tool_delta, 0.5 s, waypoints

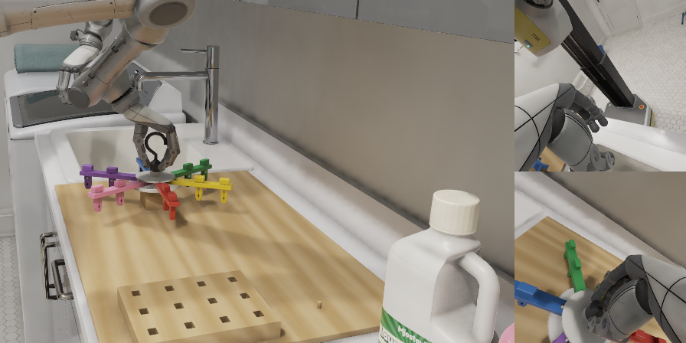R -216 424 1402, -1 100 1, 98 0 18, 19, tips 16 32 134, 25 68 135, 7 67 135, -11 62 132. L -502 355 1771, 0 100 0, 37 0 93, 38, tips 14 -23 134, 26 -77 136, 7 -77 136, -11 -43 71. Base. Camera 541, 1 30 95, 100 -4 0

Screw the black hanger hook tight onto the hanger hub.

R501500500499499561485t502517495i499492498m500495498 L500500500500500500499t500500500i500500500m500501500r500500500 B500500500
